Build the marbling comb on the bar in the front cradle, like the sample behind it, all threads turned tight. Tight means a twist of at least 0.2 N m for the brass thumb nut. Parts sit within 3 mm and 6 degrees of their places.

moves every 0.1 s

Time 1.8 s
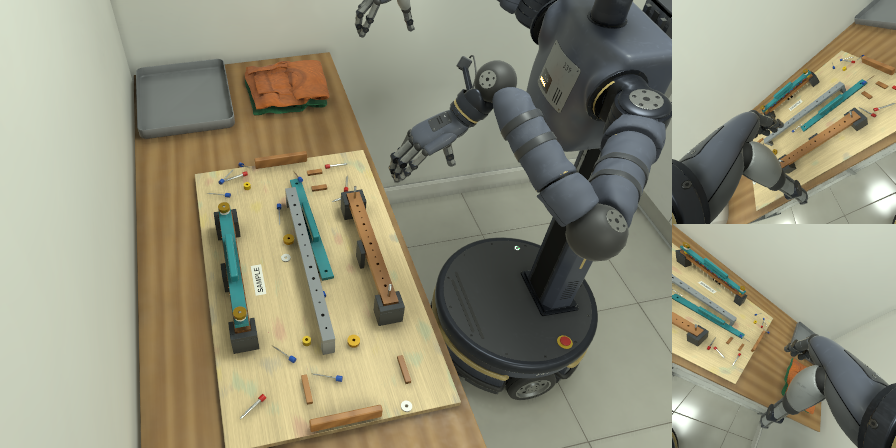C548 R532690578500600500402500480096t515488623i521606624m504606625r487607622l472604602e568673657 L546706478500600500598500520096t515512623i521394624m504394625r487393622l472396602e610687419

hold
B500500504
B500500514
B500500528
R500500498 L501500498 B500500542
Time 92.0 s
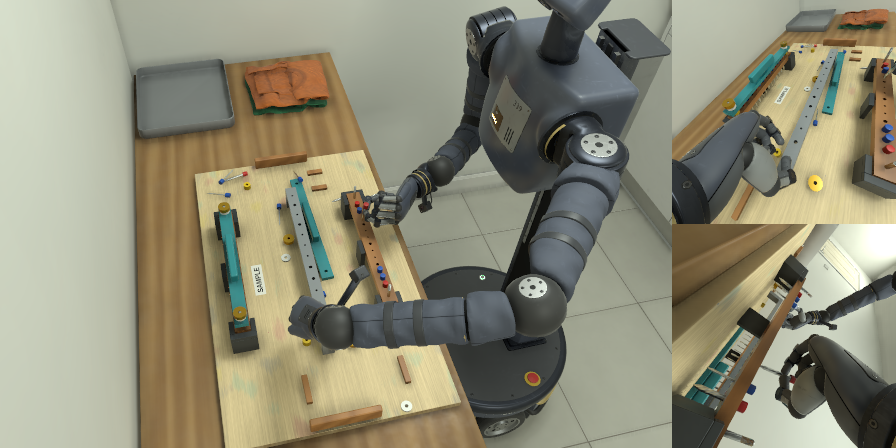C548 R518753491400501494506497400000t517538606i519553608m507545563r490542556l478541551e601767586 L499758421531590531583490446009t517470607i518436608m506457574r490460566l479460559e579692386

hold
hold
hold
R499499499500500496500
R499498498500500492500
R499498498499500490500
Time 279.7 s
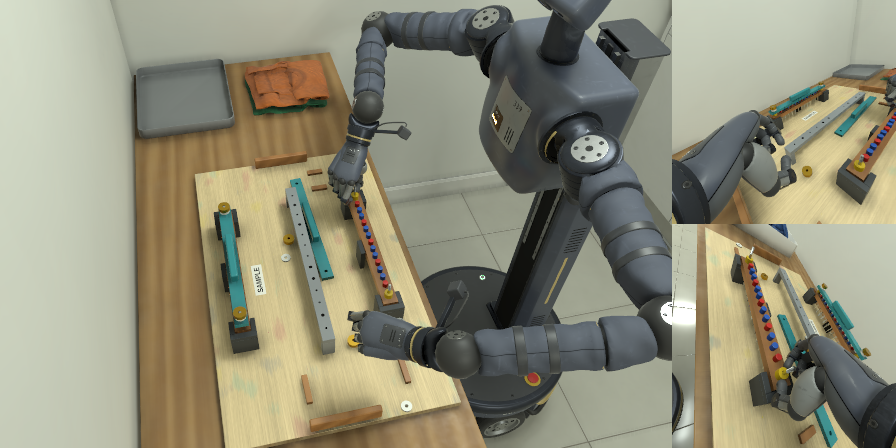C548 R513765512501600495455496411009t518530606i518564608m507544573r490542563l478540558e531714616 L521743408486584553595526484009t518470606i518436608m507456574r490460566l479461559e627691376

R500497500t499492500i499508499m500500501l501500501
R500493500
R499488502500497500500r500499501
R496485504500491501500i499502500l500499501
R491489507500484501500
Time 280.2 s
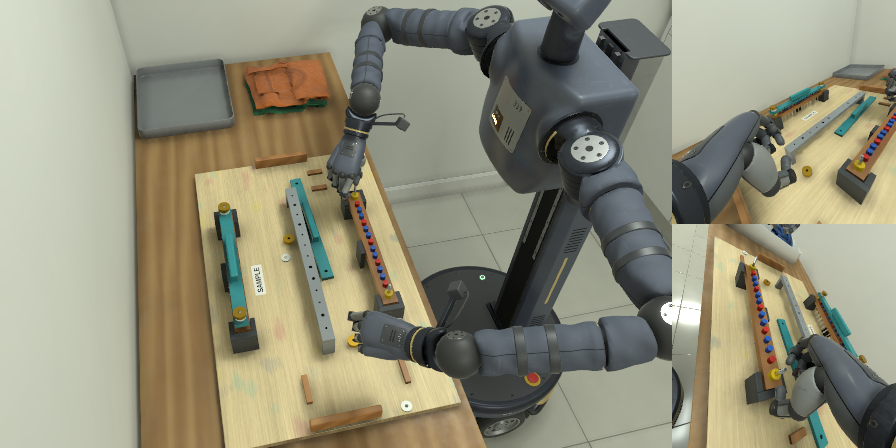C548 R512759513500600495463496407021t517522606i517572607m507544574r490541565l478540559e531711617 L521743408486583553595526484009t518470606i518436608m507456574r490460566l479461559e627691376

R487498509500477500500r500499501
R485505510500473500500l501500501
R484507511500472501500
R485507511500471501500l501500500
R486507511500471501500
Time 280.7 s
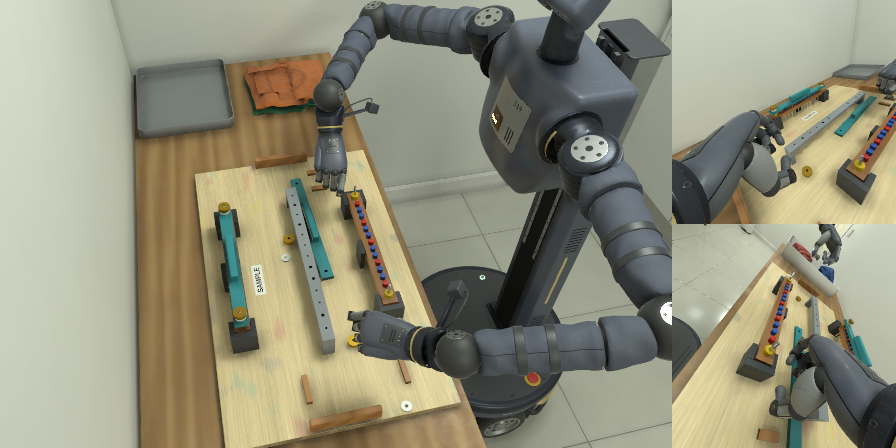C548 R504762519501600496512496401021t517522606i517572607m507544574r490540566l479539560e529707617 L521743408486584553595526484009t518470606i518436608m507456574r490460566l479461559e627691376

R486507511500471501500
R485507511500471501500
R485507511500471501500
R485507510501471501500
R485507510501471501500
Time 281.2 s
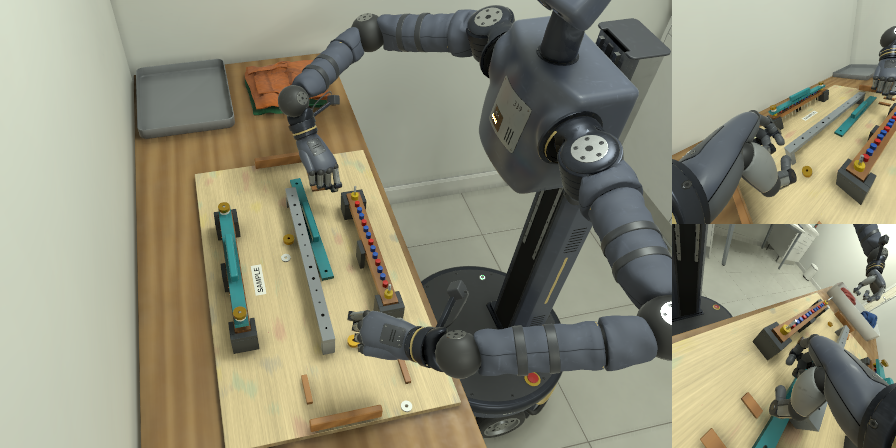C548 R496766525502600498561497421021t517522606i517572607m507544574r490540566l479539560e524710608 L521743408486584553595526484009t518470606i518436608m507456574r490460566l479461559e627691376

R485507511501471501500e486498474
R485507511500472501500e486497473
R485507511500472501500e487497473
R485508511501471501500
R485507511501471501500
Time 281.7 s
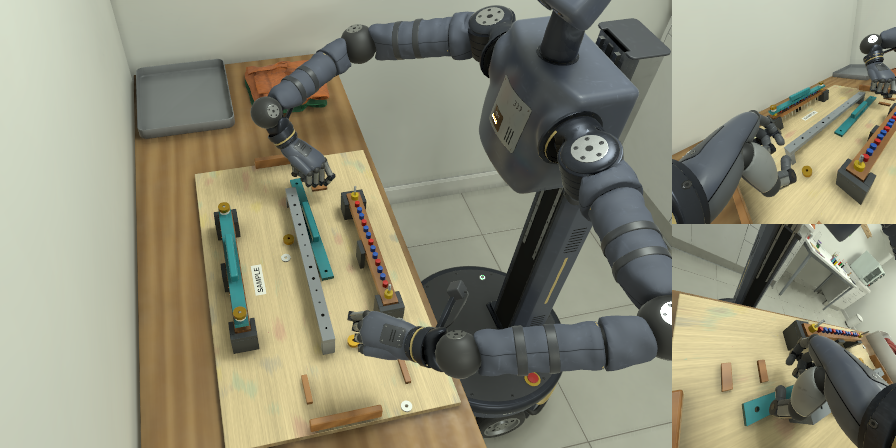C548 R489769530502600498591498458021t517522606i517572607m507544574r490540566l479539560e517710593 L521743408486584553595526484009t518470606i518436608m507456574r490460566l479461559e627691376

R485507511501471501500
R485507511501471501500
R485506511500472502500
R485507511500472502500
R487506509501475501500
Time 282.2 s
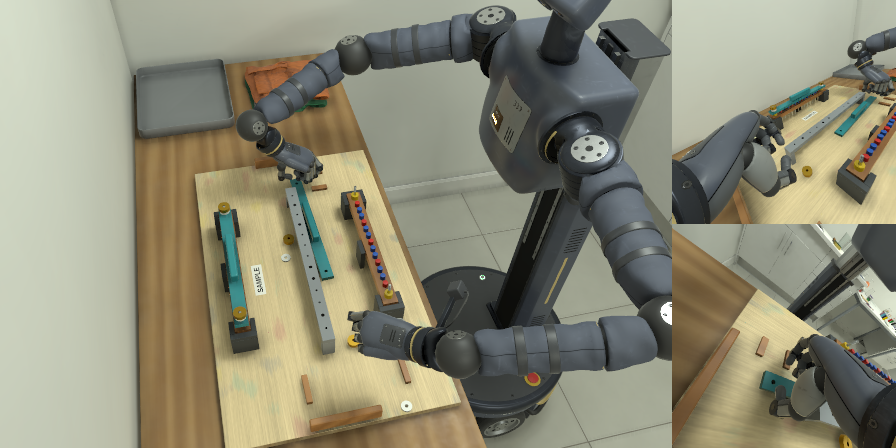C548 R480774537500600499599500514021t517522606i517572607m507544574r490540566l479539560e513709579 L521743408486584553595526484009t518470606i518436608m507456574r490460566l479461559e627691376

R491504506501482501500
R495502504500490501500
R498502502500496500500
hold
R500500500
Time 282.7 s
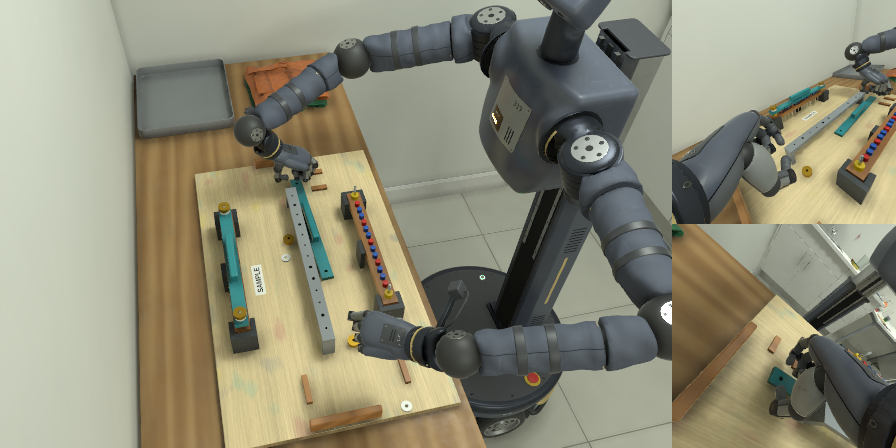C548 R478775538500600500596500527021t517522606i517572607m507544574r490540566l479539560e513708575 L521742408486584553595526484009t518470606i518436608m507456574r490460566l479461559e627691376

hold
hold
R501508500e500500498
R501515500500500501500
R501515499
R501511499
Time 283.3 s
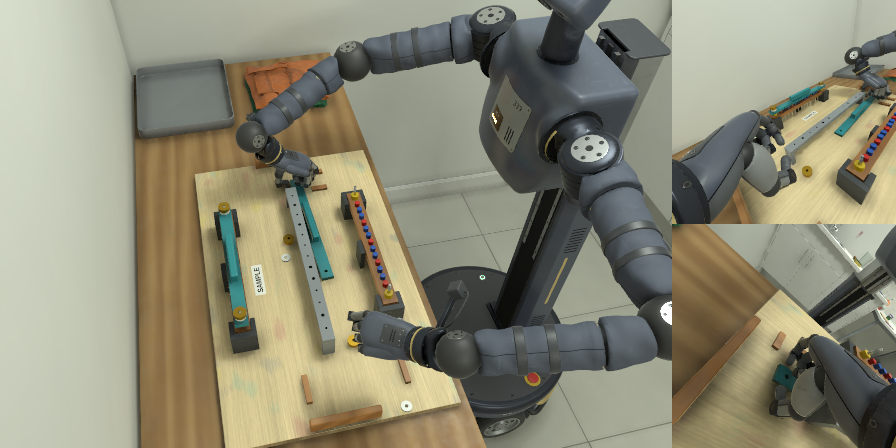C548 R478779538499600500596501527021t517522606i517572607m507544574r490540566l479539560e513710574 L521743408486584553595526484009t518470606i518436608m507456574r490460566l479461559e627691376

R500505500
hold
R500500501
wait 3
Rt500505500i500495500
hold
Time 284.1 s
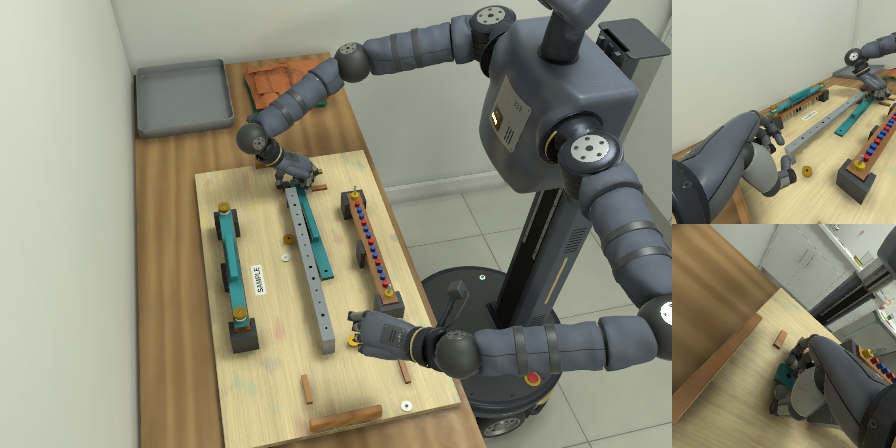C548 R478781538499600500596501527020t517522606i517571607m507544574r490540566l479539560e513710574 L521743408486583553595526484009t518470606i518436608m507456574r490460566l479461559e627691376

R500500500
Ri500495500
hold
Rt500499499i500498499r500500499
Rt500505498i501495497m500500498r500500497l500500498
Rt501510496i502491495m500500497
Rt501511496i502490495m500500497r500500497l501500497
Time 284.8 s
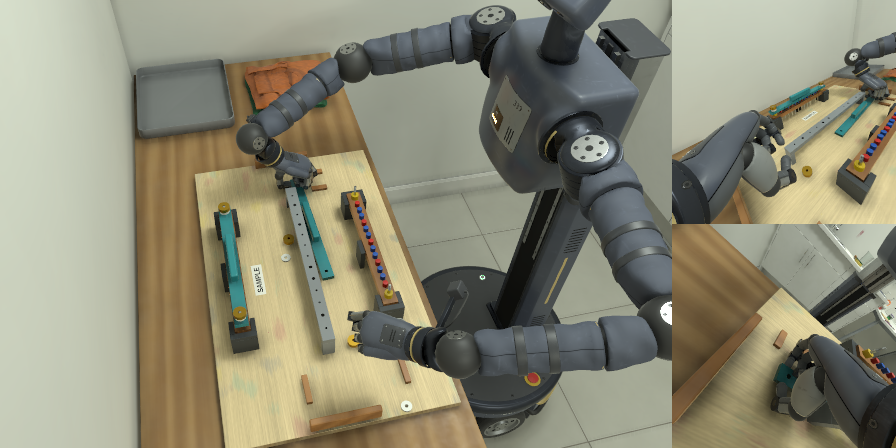C548 R478781538499600500596501527013t517526606i518566607m507544572r490540564l479539558e513710573 L521743408486584553595526484009t518470606i518436608m507456574r490460566l479461559e627691376

Rt501512496i502488495m500500497r500500497
Rm500500497l501501498
Rm500500497r500500497l500500498
R500500500500499500500m500500497l500500498
R500500500500498500500i502487494m500500497r500501497l500500498
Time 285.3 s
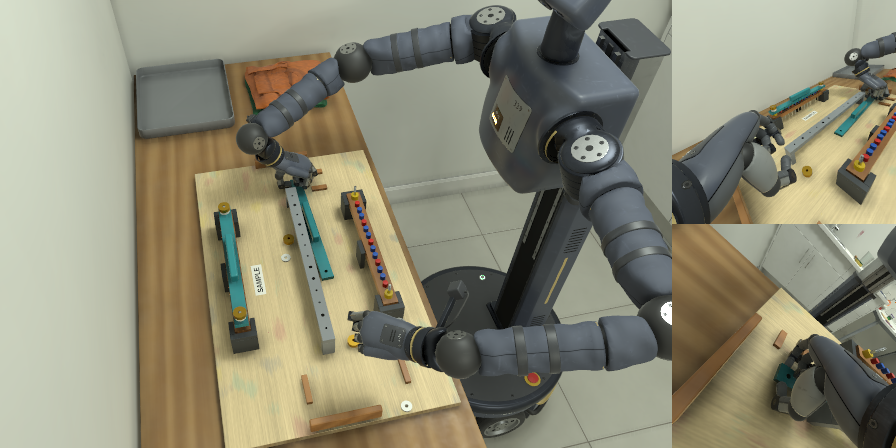C548 R478780538499600500596501528013t517527606i517566608m507544568r490540560l479540555e513710573 L521743408486584553595526484009t518470606i518436608m507456574r490460566l479461559e627691376

R501500499500496500500
R502500498500494500500m500500497r500501497l500501498
R503500498500493500500
R503500498500492500500
R502500499500493500500m500501498r500501499l500501499
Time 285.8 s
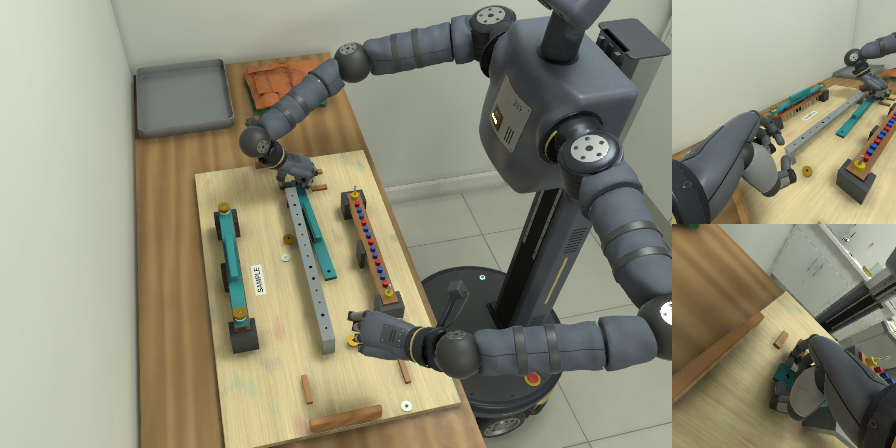C548 R479780537499600500593501538013t519527607i517565608m507544564r490541557l478541552e513710573 L521743408486584553595526484009t518470606i518436608m507456574r490460566l479461559e627691376

R501501499500495500500
R501501499500497499500
Rr500502499
R501501499500499500500
hold
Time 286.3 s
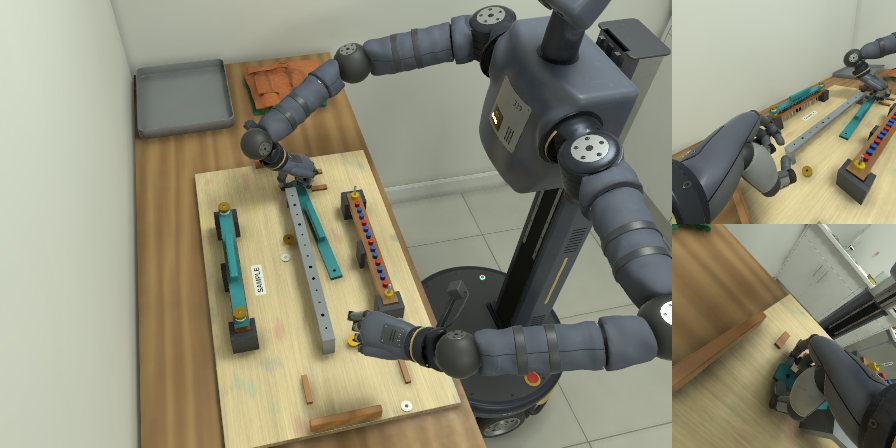C548 R479780537500600500591500542013t519527606i517565608m507545562r490543556l478542551e513710573 L521743408486584553595526484009t518470606i518436608m507456574r490460566l479461559e627691376

hold
Rt499506498i501493498
Rt499500500i500499500
Rt500498500i500501500
Rt500497500i500503500
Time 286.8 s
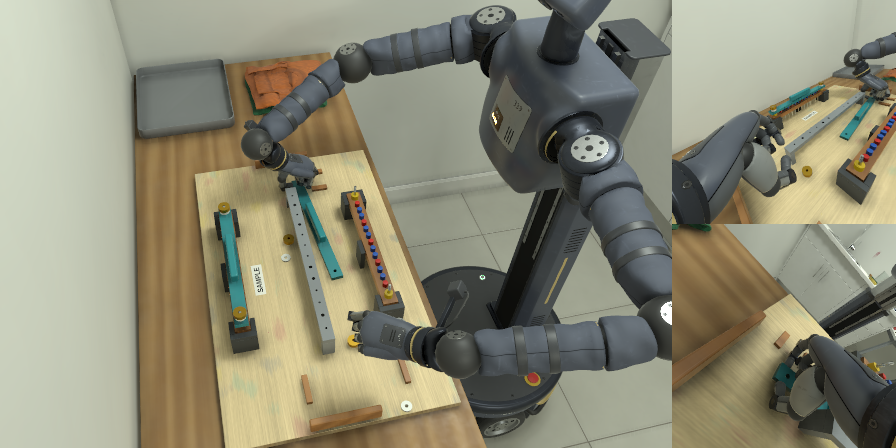C548 R480780537499600500590501543014t519526607i517566608m507545562r490543556l478542551e513710573 L521743408486584553595526484009t518470606i518436608m507456574r490460566l479461559e627691376

Rt500496500i500504500
Rt499494501i499507500m500499503r500499502l500500501
Rt498496500i499507500m500499506r500496504l500499504
Rt498498500i499507500r500499505l500499503
Rt498500499m500500506r500499503l501498505
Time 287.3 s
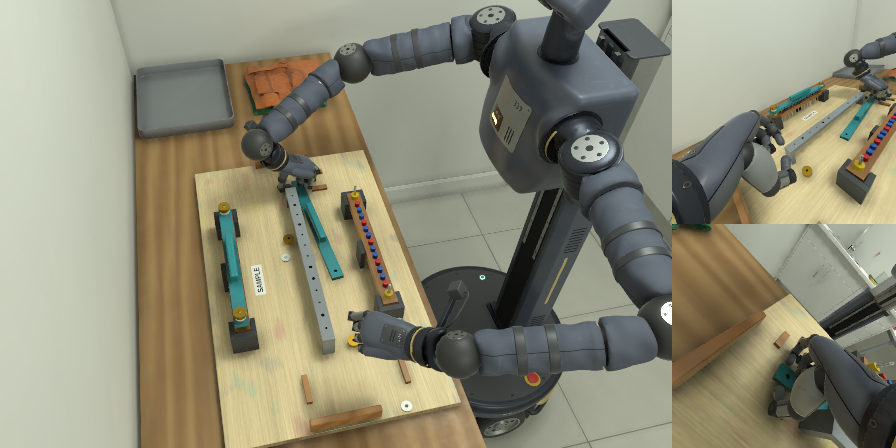C548 R480781536500600500590500543023t518520607i517573607m507544567r490540559l478541554e513710572 L521743408486584553595526484009t518470606i518436608m507456574r490460566l479461559e627691376

Rm500500506r499501505l501500503
R500499500m500500505l500500503
R500497500i499501501l500500502
R500494500i500499501m500500502r500500502
R500490501i500498500
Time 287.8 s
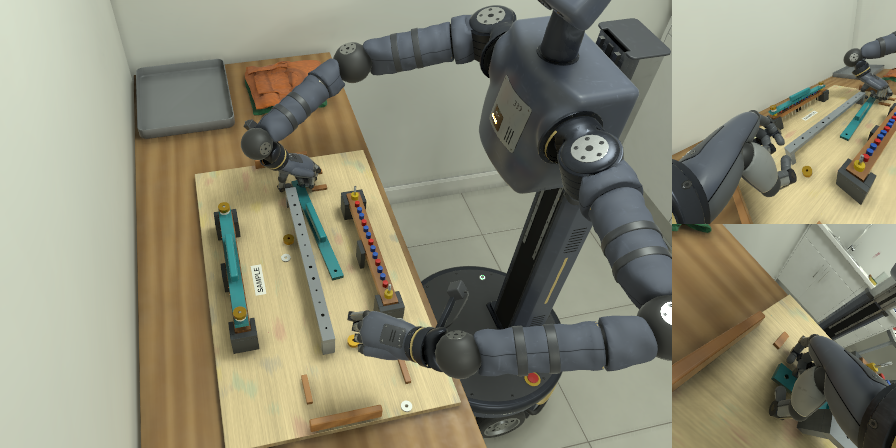C548 R480779536500600500590501543024t517521606i516576608m507544574r490541564l478540558e513710573 L521743408486584553595526484009t518470606i518436608m507456574r490460566l479461559e627691376

R500491501i500497500l501499501
R500495500r500499501
Ri500499500
hold
hold
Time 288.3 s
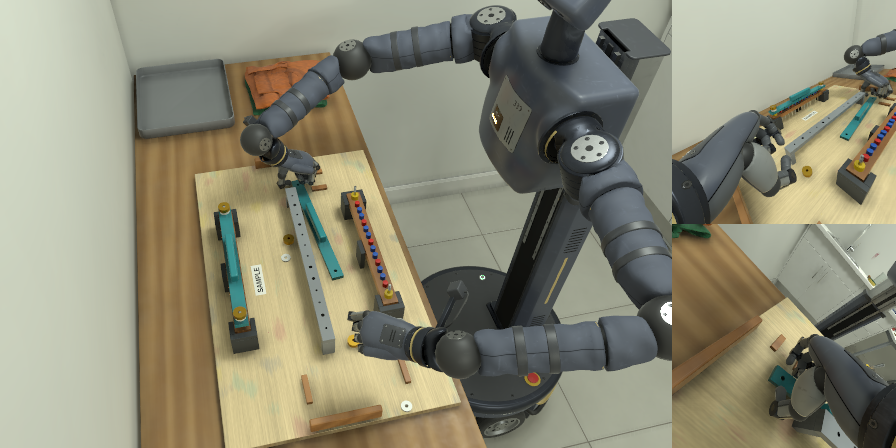C548 R480777536500600500590501543023t517521606i516573608m507544574r490540566l479539560e512708574 L521743408486584553595526484009t518470606i518436608m507456574r490460566l479461559e627691376

R500504500500506500500
R500507500501511499500
R500507501501508499500
R499506501500503500500
R500504500
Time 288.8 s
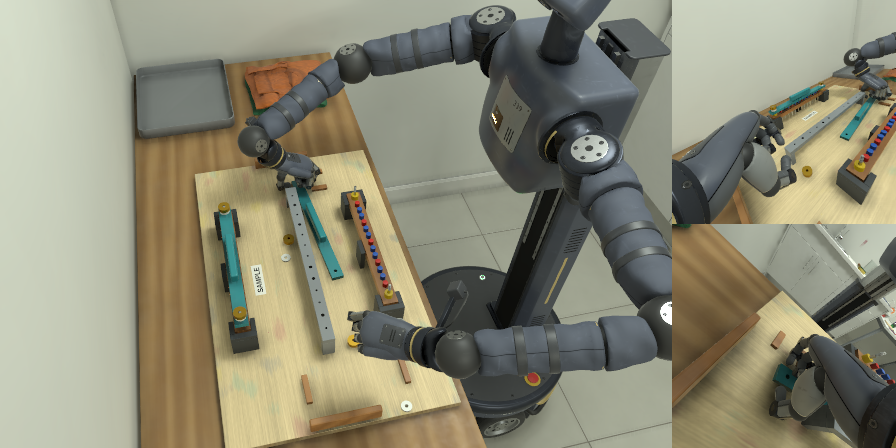C548 R479780537500600501594500533023t517521606i516573608m507544574r490540566l479539560e513710573 L521743408486584553595526484009t518470606i518436608m507456574r490460566l479461559e627691376

R500502500
R500501500
hold
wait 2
Rt501505501i501495500
hold
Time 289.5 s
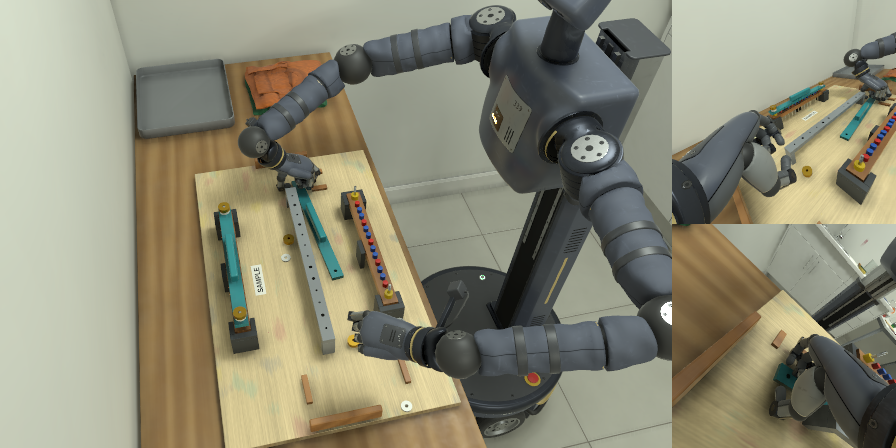C548 R479780537500600500594500533021t517521606i517572608m507544574r490540566l479539560e513711573 L521743408486584553595526484009t518470606i518436608m507456574r490460566l479461559e627691376

Ri500495500
Rt500502500i500495500
Ri501495500
Rt499499500i500499500
Rt500502498i501497498m500500499r500500499l500500499
Rt500508497i501493496m500500497r500500497l500500497
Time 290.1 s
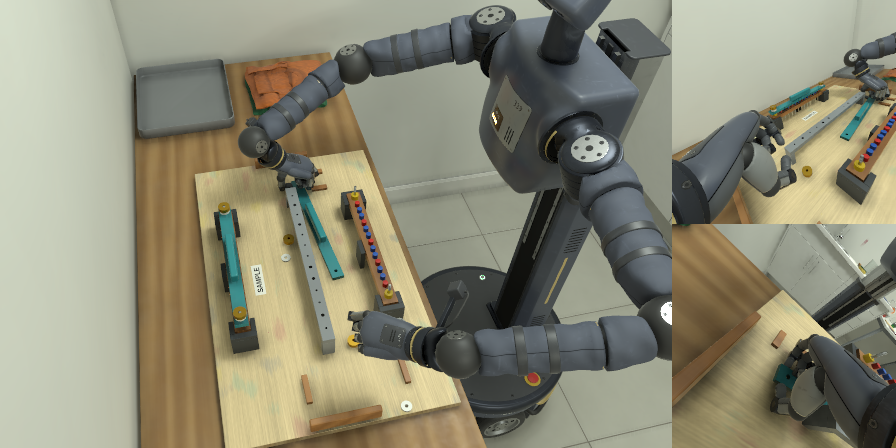C548 R479780537500600500594500533015t517525607i518566608m507544574r490540566l479539559e513711573 L521743408486584553595526484009t518470606i518436608m507456574r490460566l479461559e627691376

Rt501512495i502489494l501500497
Rt501510496i502490495m500500497r500500497
Rt501512496i502487495m500500497r500500497l501501497
Rm500500497
Rm500500497r500500497
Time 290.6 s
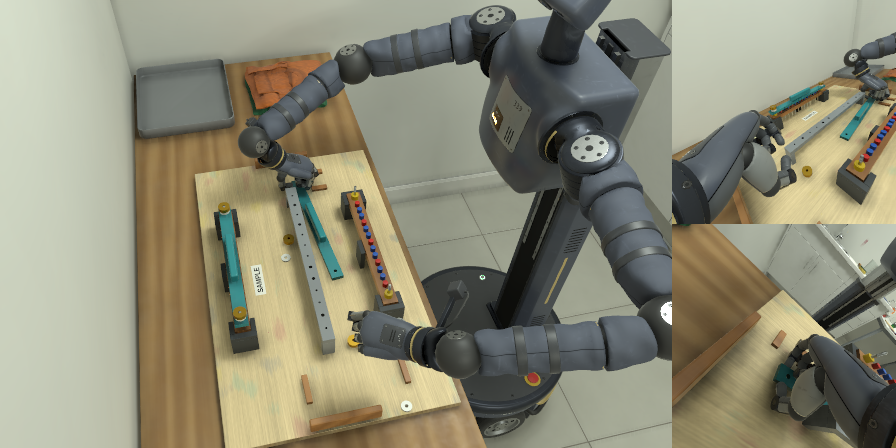C548 R479780537500600500594500533013t517527607i517565608m507544569r490540561l479540555e513711573 L521743408486584553595526484009t518470606i518436608m507456574r490460566l479461559e627691376

Rm500500497r500501497l500500498
R500500500500499500500
R500500500500497500500t501512495m500500497r500501497l500501498
R501500500500494500500
R501500500500492500500m500500497r500501498l500501499
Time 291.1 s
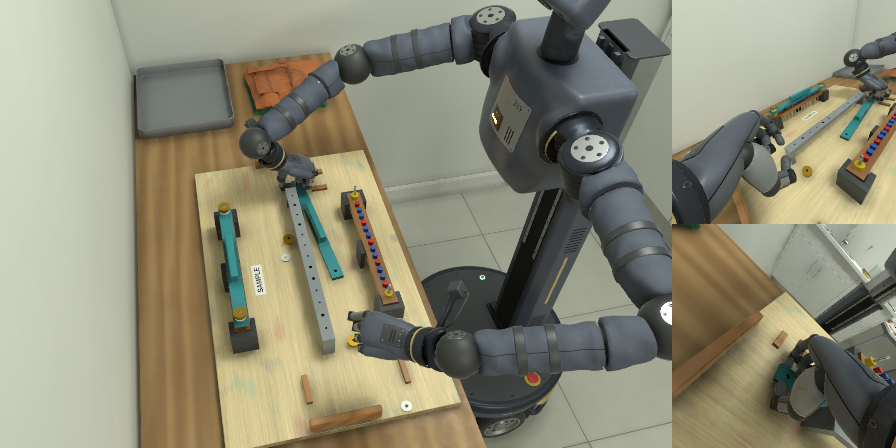C548 R479780537500600500593500537013t518527607i517565608m507544565r490541557l479541552e513711572 L521743408486584553595526484009t518470606i518436608m507456574r490460566l479461559e627691376

R501500500500491500500
R501500500500491500500
R500500500500491500500m500501499r500502499l500501499
R500500500500493500500e499496499
R500500500500495500500
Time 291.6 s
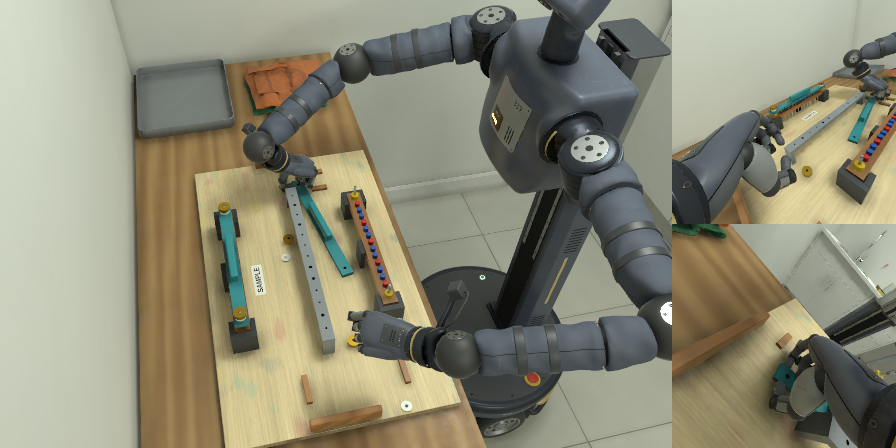C548 R480780537500600500586500551013t520527607i517565608m507545563r490543556l478542551e513710572 L521743408486583553595526484009t518470606i518436608m507456574r490460566l479461559e627691376

hold
hold
Rt499509496i502490495
Rt500503499i501496499
Rt500499500i500501500
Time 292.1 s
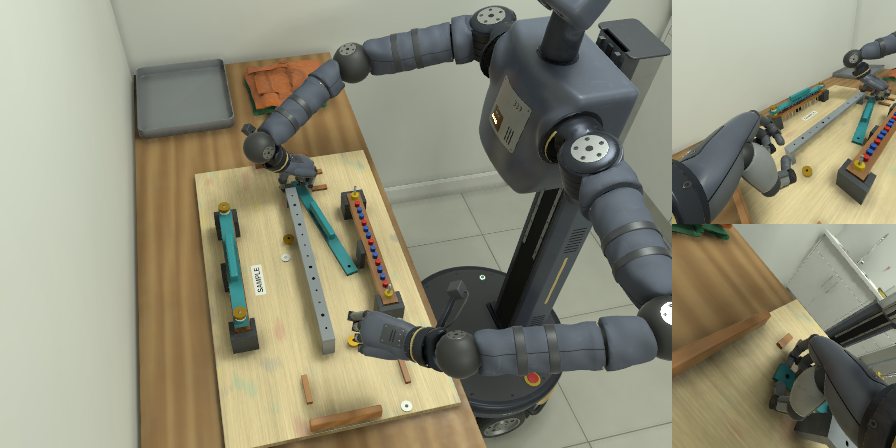C548 R480780537500600500585500553014t520527607i518565608m507545563r490543556l478542551e512709572 L521743408486584553595526484009t518470606i518436608m507456574r490460566l479461559e627691376

Rt500497500i500502500
Rt499496500i499503500
Rt499495500i499504500
Rt498496500i499506500m500499505r500498504l500498504
Rt498498499i499506499m500499506l500499503
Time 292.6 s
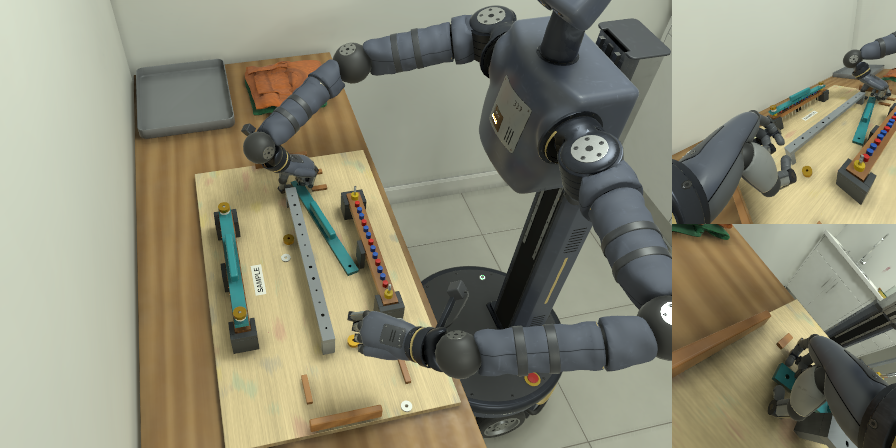C548 R480780537500600500585500553022t518520607i517571608m507544565r490542558l478541553e512709572 L521743408486584553595526484009t518470606i518436608m507456574r490460566l479461559e627691376

Rm500500507r500498507l501498506
Rm500500506r500500504l501500503
Ri500499500m500500505r500500502l500500503
R500498501i500499500r500500502l500500502
R500496501m500500502
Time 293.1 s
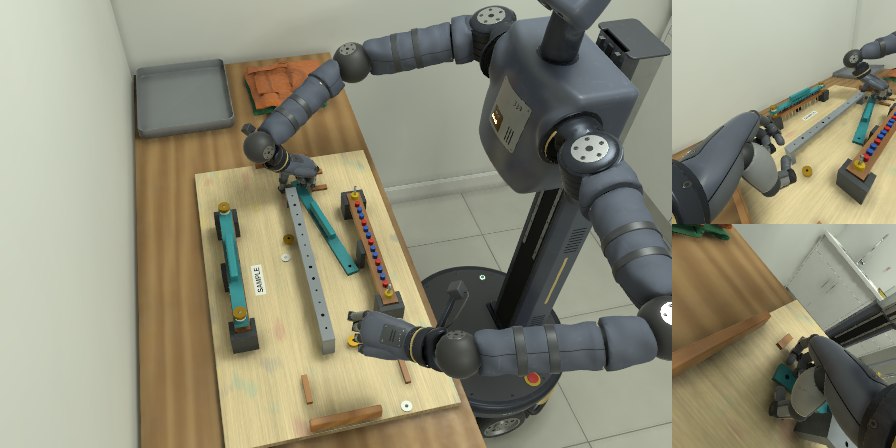C548 R480780537500600500585500553023t517520606i517573607m507544573r490541563l478540557e512709572 L521743408486584553595526484009t518470606i518436608m507456574r490460566l479461559e627691376

R500492500
R500490500r500500502l500500501
R500493500
hold
Rr500499501l501499501
hold
R500499500
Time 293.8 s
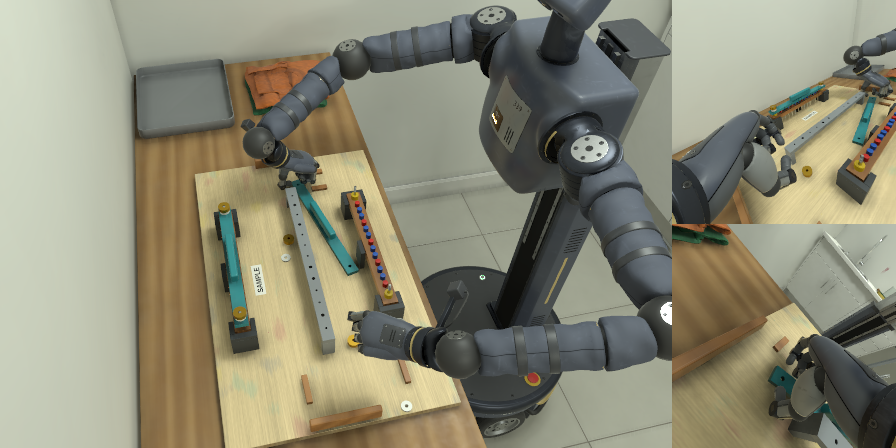C548 R480777537500600500585500553023t517520606i517573607m507544574r490540566l479539560e512708573 L521743408486584553595526484009t518470606i518436608m507456574r490460566l479461559e627691376

R500492500e498491501
R500486500e497485503
R500489501e497489502
hold
hold
hold
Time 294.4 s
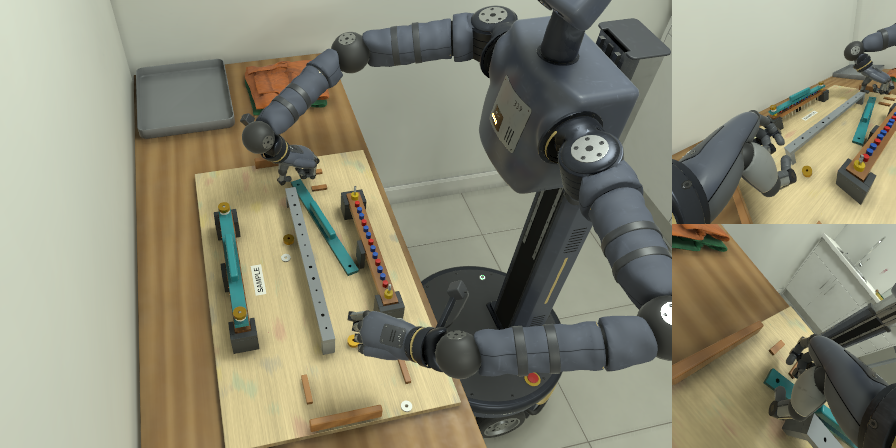C548 R480773537500600500585500553023t517520606i517573607m507544574r490540566l479539560e511704574 L521743408486584553595526484009t518470606i518436608m507456574r490460566l479461559e627691376

Rt500500501i500501502m499500501
Rt500495509i500508511m499501512r500499505l500500501
Rt501485516i501520517m498511533r499501524l501498514
Rt500474516i503526514m498541547r497527550l499510538
Rt499474508i504520506m498554538r496556550l494542546
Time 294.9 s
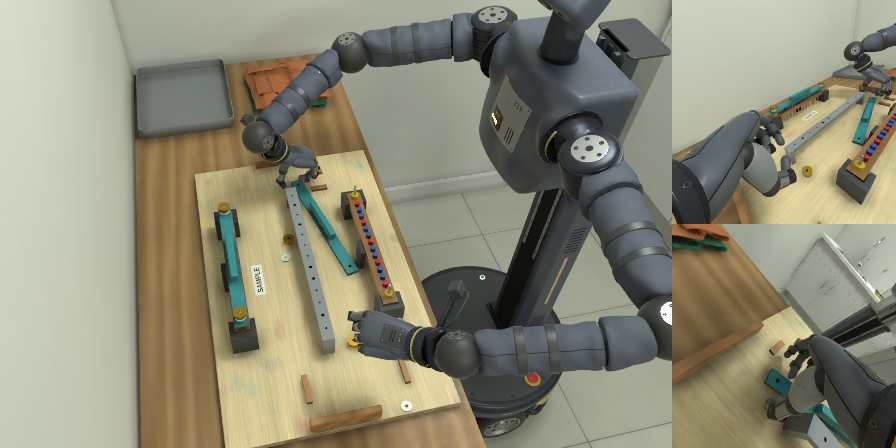C548 R480773537500600500585500553053t518506622i517594625m505555608r489541593l480537576e511704574 L521743408486584553595526484009t518470606i518436608m507456574r490460566l479461559e627691376

Ri504509500m500545517r498559530l491562529
Rt498493499i502505499m500524502r500541506l494552506
Rt499496499m500513499r501519498l499526494
Rm500508500r500509498l501509496
Rl500504498
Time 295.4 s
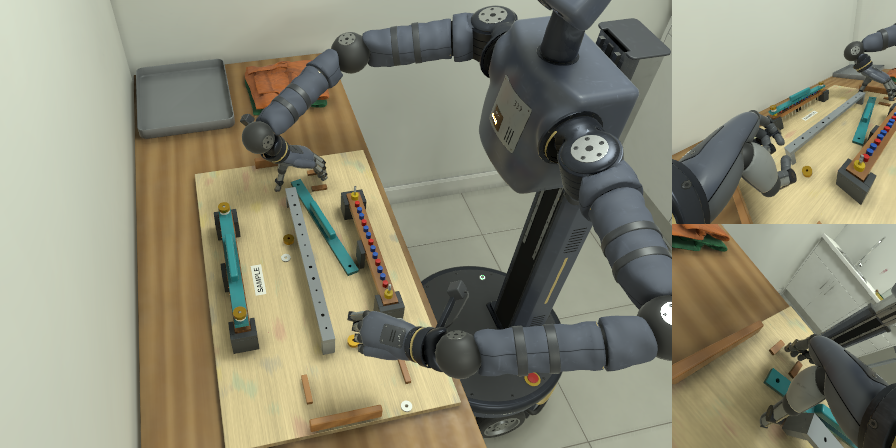C548 R480773537500600500585500553096t516488623i521606624m504606625r487606622l472602604e511704574 L521743408486584553595526484009t518470606i518436608m507456574r490460566l479461559e627691376

Rl500503499
Rr500501500l500502499
hold
R500499500t499510501i500492501m500495500r500494500l500496502 L501501500499499500500
R500495500t499517501i500485501m500488500r500488500l500491504 L502504500495496500500
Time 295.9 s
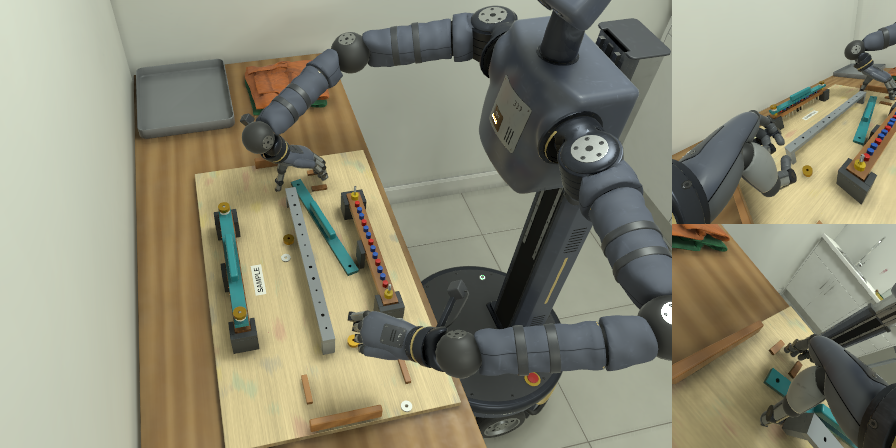C548 R480773537500600500585500553096t515489623i521604625m504605625r487606622l472603603e511704574 L521743408485584553595526485009t518470606i518436608m507456574r490460566l479461559e627691376

R501489499t500516501i500486501m500488500r500488500l500492504 L504507499491492501500
R502484496t500513500i500488500m500488500r500488500l500495502e498488501 L505508499490490501500
R503482494500501500500t500514500i500488500m500488500r500488500l500491503e497483499 L505507499490491501500
R504481492t500514500i500489500m500488500r500488500l500484503e497485498 L504507498490491501500
R504481492t500513500i500488500m500488500r500488500l500482502e498486499 L504508498490491501500
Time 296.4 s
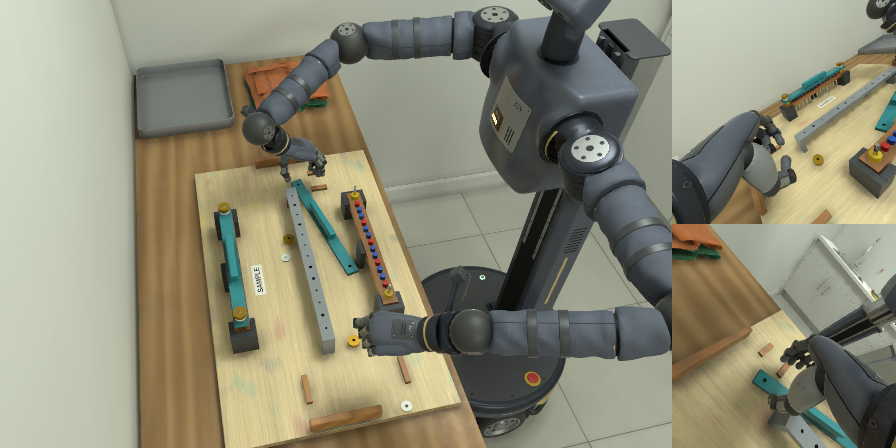C548 R481764534500600500585500552051t515516624i521580626m504584625r487583622l472584609e510698574 L523748407477592532597526497009t518470606i518436608m507456574r490460566l479461559e632689377

R505484489500501500500t500510500i500488500m500488500r500488500l500487500e499486497 L504508499491491502500
R507487485i500495500m500488500r500488500l500491500e498489492 L504507500491492501500
R509490481500501500500t500501500i500495500m500495500r500495500e499492490 L503507500491492501500
R509491480500502500500t500502500m500495500r500496500 L503508498491492501500
R509491480t500504499i500495499m500499499 L503507498491492501500
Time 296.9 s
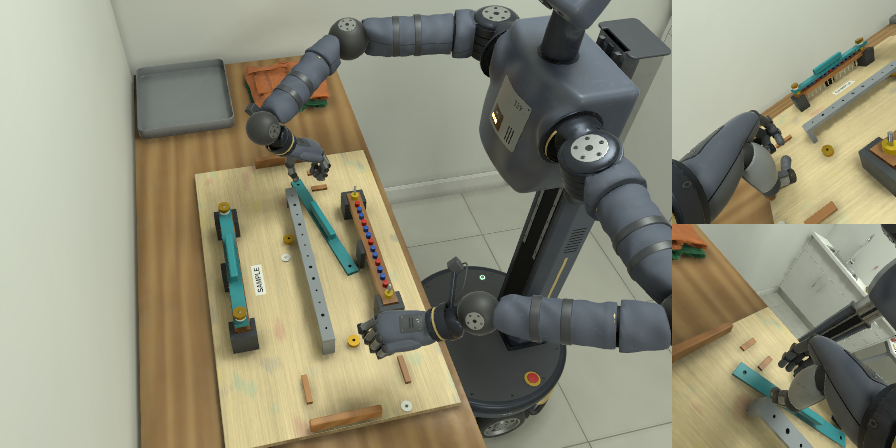C548 R485758526500600500587500550033t515523624i521570626m504572625r487572622l472572610e510692570 L524751406472595515596528506009t518470606i518436608m507456574r490460566l479461559e634688377

R512492474500502499500t500499500i500499500m500499500 L504510499488489501500
R516493465499503500500t501507498i500496499m500498499 L505512499485486502500
R518498460499503500500t500500501i501500500m500500501 L504513498484485503500
R518509461500503500500t500506499i500497499m500499499e502506471 L503511498486487503500
R516520466500503500500t499497501i500502500m500500501e503510471 L503509499489490502500
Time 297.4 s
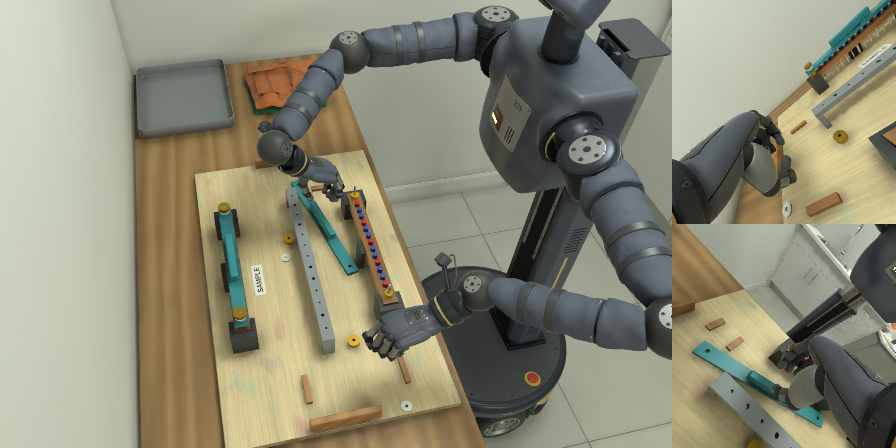C548 R494758506500600500589500545025t515528624i521567625m504570625r487570622l472572610e510694559 L527758404469593482591535521009t518470606i518436608m507456574r490460566l479461559e629692376

R510524479m500499500 L502505499494494501500
R505521490t500496501i500503501
R502515497
R500509500
hold
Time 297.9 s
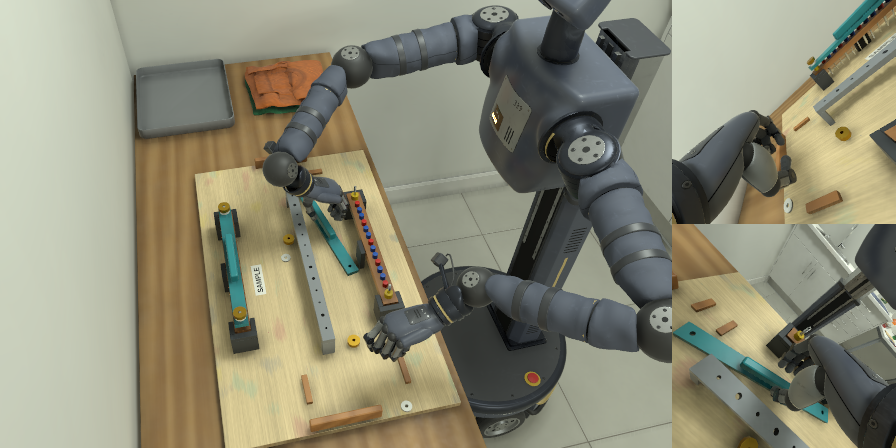C548 R496767502500600500590500545030t515524625i521570625m504569625r487570622l472572610e512699552 L527759403469593478591536523009t518470606i518436608m507456574r490460566l479461559e627693376

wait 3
R501500500
hold
R500500500
hold
R500502500
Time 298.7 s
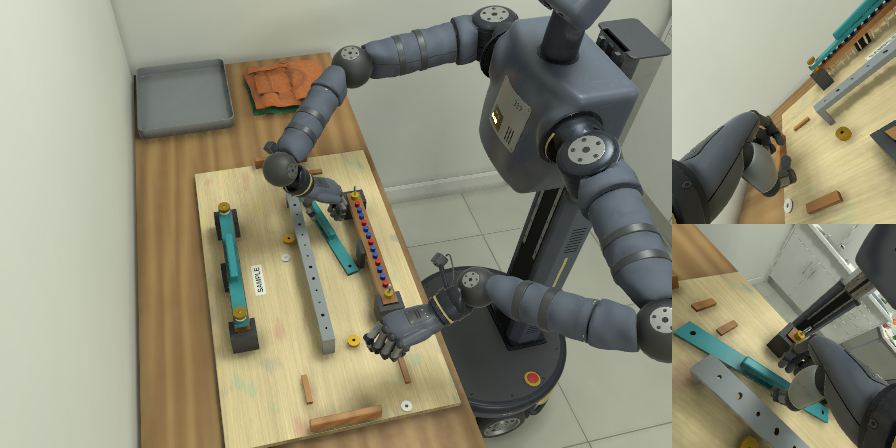C548 R496767502500600500590500545030t515524625i521570625m504569625r487570622l472572610e512699553 L527759403469593478591536523009t518470606i518436608m507456574r490460566l479461559e627693376

R501508500
R502514500500501500500
R502515500
R500511500
R500505500
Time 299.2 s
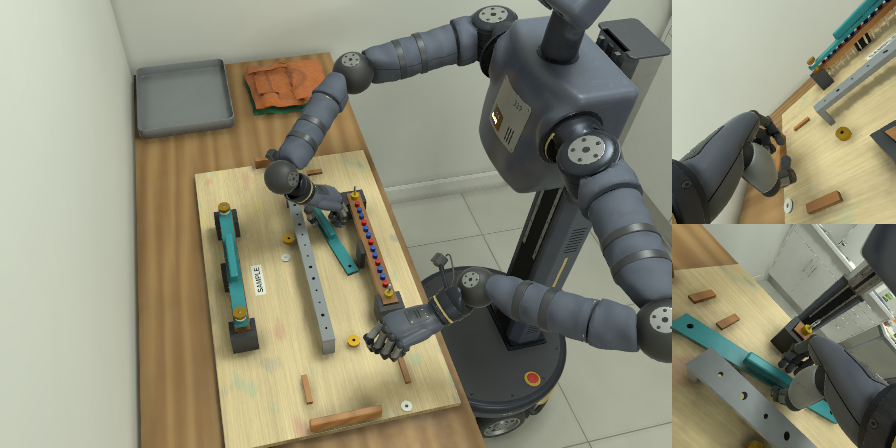C548 R496773502500600500590500544030t515524625i521570625m504569625r487570622l472572610e512703552 L527759403469593478591536523009t518470606i518436608m507456574r490460566l479461559e627693376

hold
R500500500
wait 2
Rt500506500i500495500m500495500r500495500l500495500
hold
Rt500506500i500494500m500495500r500495500l500494500
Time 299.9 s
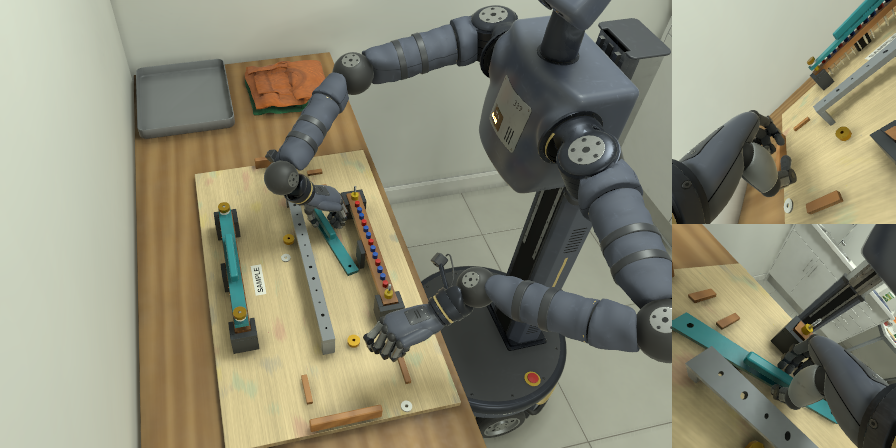C548 R496773502500600500590500544025t515527625i521567626m504567625r487568622l472569610e513703551 L527759403469593478591536523009t518470606i518436608m507456574r490460566l479461559e627693376

Rt500505500i500494500m500495500r500495500l501494500
Rt500505500i500494500m500495500r500495500l501494500
Rt500505500i500494500m500495500r500495500l500494500
Rt500501499i500498499m500499499r500493500l500495500
Rt501508497i500496498m500499499
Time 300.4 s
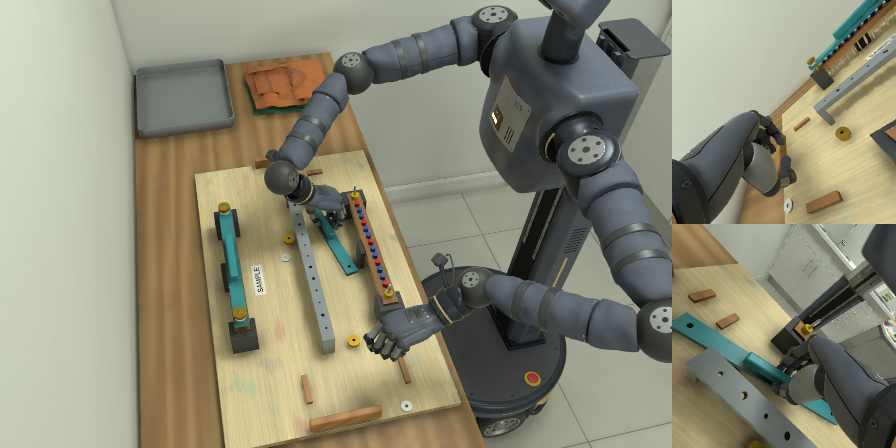C548 R496773502500600500590500544013t515532625i521560626m504560626r487560622l472559610e513703551 L527759403469593478591536523009t518470606i518436608m507456574r490460566l479461559e627693376

Rt501515494i500494497m500498498r500498499
Rt502520493i500492497m500496498r501497499
R500499500t501518494
R501495500t501516495r501497499
R501490500r500496498
